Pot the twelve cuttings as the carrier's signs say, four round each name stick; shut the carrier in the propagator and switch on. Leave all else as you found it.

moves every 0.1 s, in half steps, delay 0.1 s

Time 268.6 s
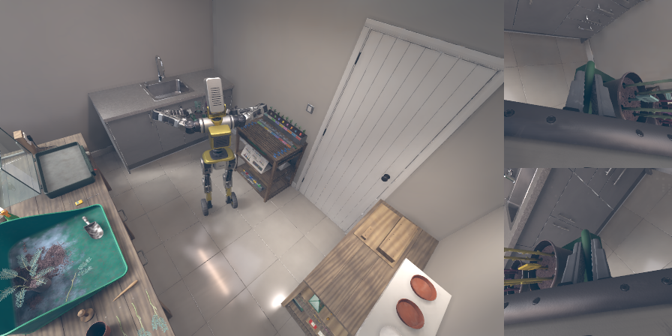C547 R456825753452555568584550519011e552769702 L365825733515556582585450519012e327767629

R500498500 B558503566
L497498499 B561504570
L497498497 B564504573
B566505576
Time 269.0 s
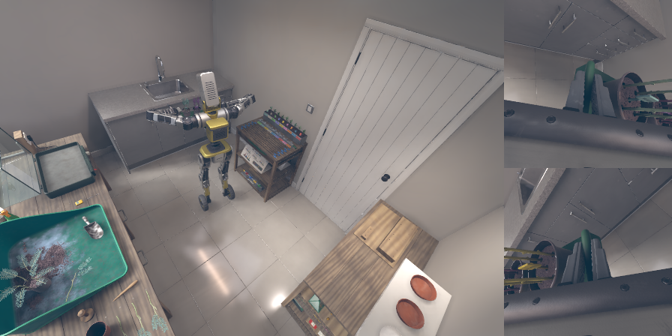C547 R417825774439555557579550536011e522769741 L332825735498556583579450535012e316767626

B568505578
R501498497500500500500 B570505580
B572505582
B574506585
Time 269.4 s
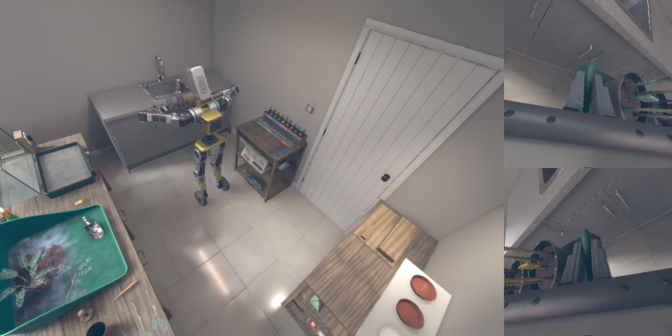C547 R367825786427555541568550553011e477769780 L293825730479556580569450553012e303767620

B575506586
B575506586
B575506586
B576506587
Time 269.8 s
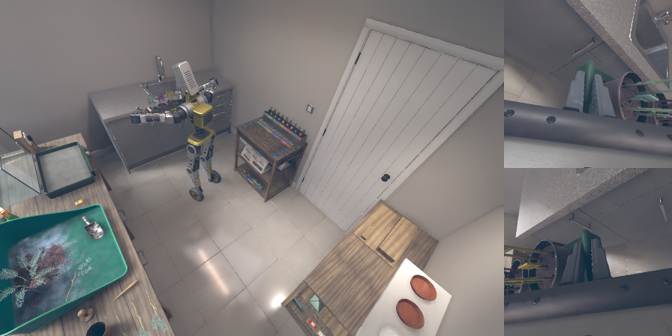C547 R310825787419555521553550569011e420769808 L254825713459556572553450569012e292767609

B576506587
B575506586
B574506585
B573506584
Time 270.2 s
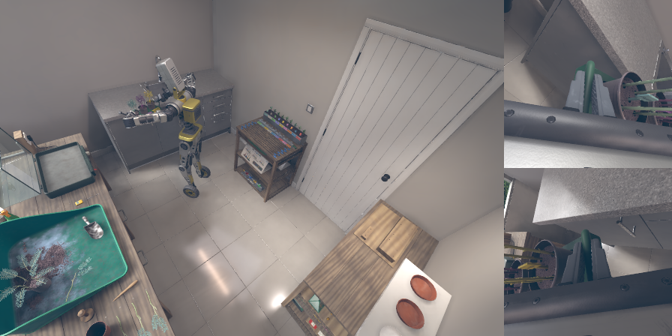C547 R255825773417555500533550580011e355769821 L220825687442556559533450580012e283767596

B572506582
B570505580
B567505577
B565504575
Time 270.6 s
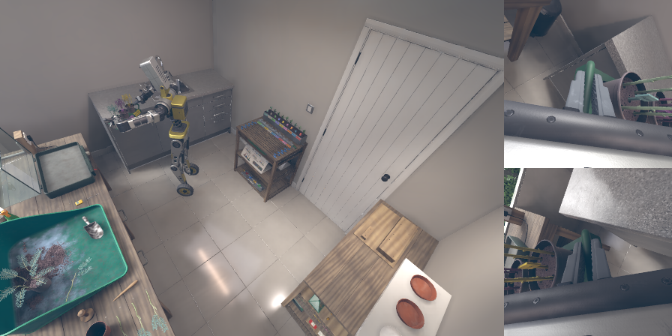C547 R209825747419555480513550586011e293769818 L195825655429556543513450586012e278767582

B562504572
B560504568
B557503564
B553503561
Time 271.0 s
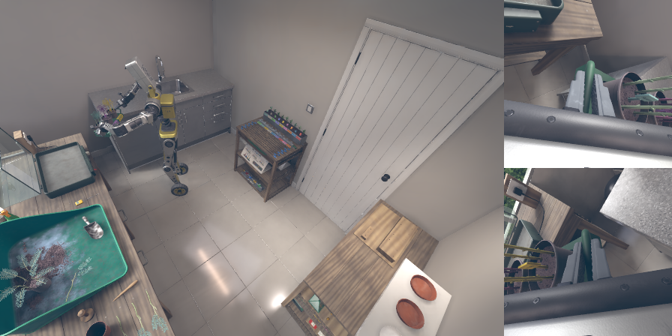C547 R174825716425555463495550586011e241769803 L180825623422556527495450587012e277767569

R503496503 B549503557
B546502552
L502496499 B542501548
R501498504 B537501543
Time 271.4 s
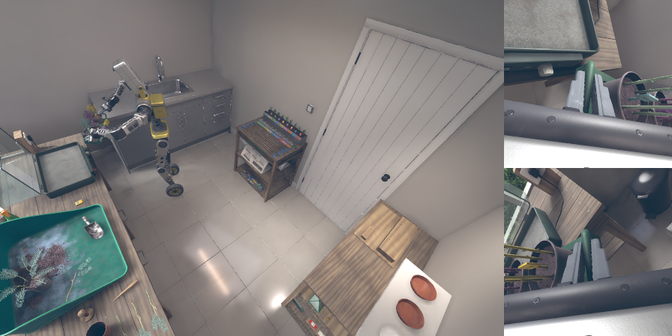C547 R152825687432555451480550584011e202769783 L174825596418556514480450584012e278767559

B533501538
B528501532
B524501527
B519501522
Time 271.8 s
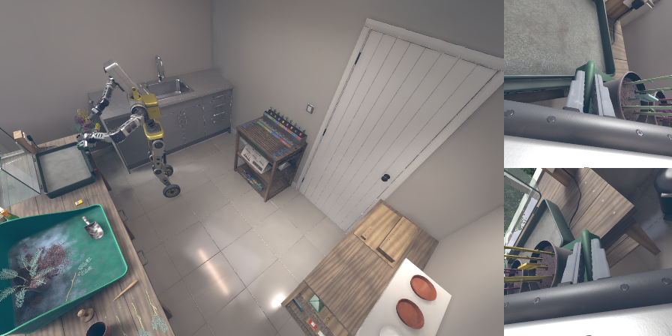C547 R141825666438555444471550582011e178769766 L172825579417556505471450582012e280767552

R504496505 L503496501 B515500517
R502496506 L501496502 B509500511
B504500505
hold
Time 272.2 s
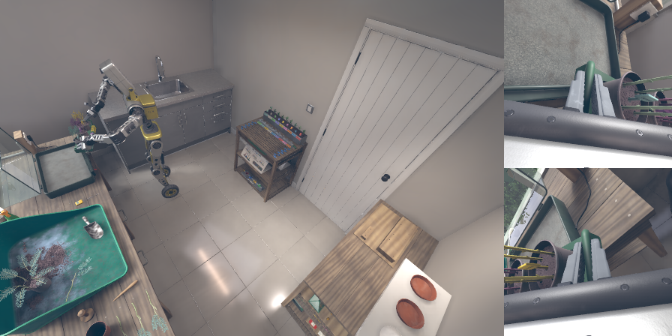C547 R137825657441555442468550580011e168769757 L171825571417556502468450580012e281767549

hold
hold
hold
L502498499500500500500 B502500502
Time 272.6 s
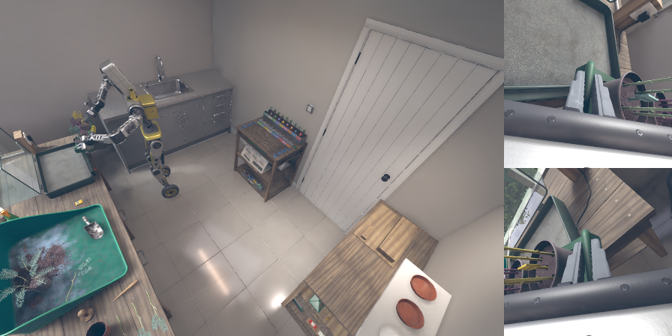C547 R137825658441555442468550580011e168769757 L172825572417556502468450580012e281767549

B511500511
B525501526
R498500494 B540502542
L500502494 B551502553
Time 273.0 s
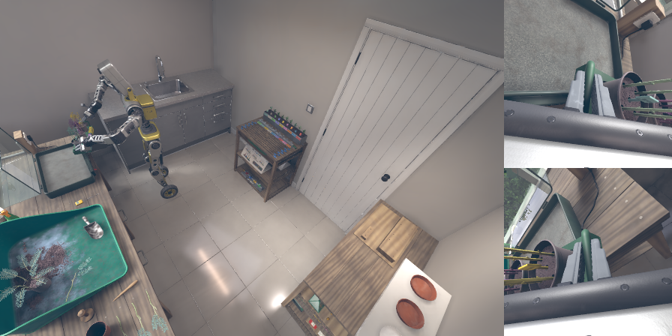C547 R133824648444555438464550578011e162769751 L172825563417556497464450579012e281767547

B557502558
B556503557
B550503552
B539502541
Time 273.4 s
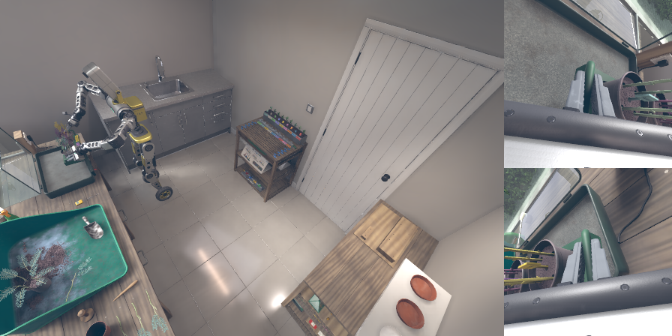C547 R120825610455556430451550571011e132769718 L173825533419556483451450571012e284767537

B525501526
R503494507 B511500511
R501494508 L500492506 B511500505
B524500506
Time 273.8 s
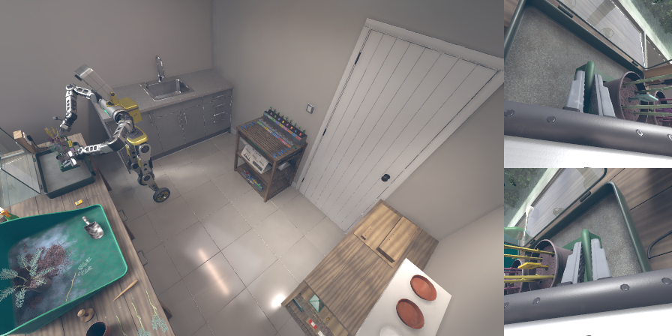C547 R117825594460556427446550568011e119769699 L175825521420556478446450568012e286767531

B539500511
B544500512
B537500511
L504494505 B521500506
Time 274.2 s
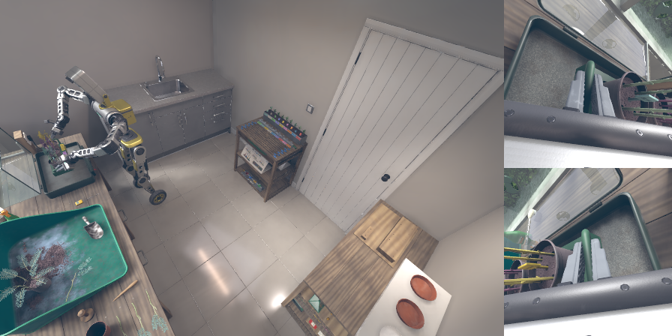C547 R108825578462556426444550566011e109769686 L168826508421556476444450566012e280767522

hold
R505494507
hold
hold
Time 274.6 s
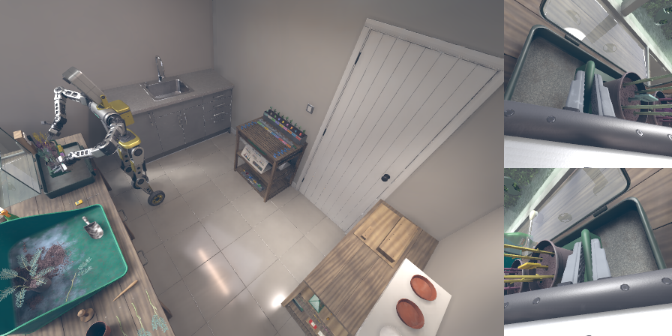C547 R107824576462555426444550566011e105769680 L167825506421556475444450566012e278767519

hold
hold
L503498501
R503504501 L503504501
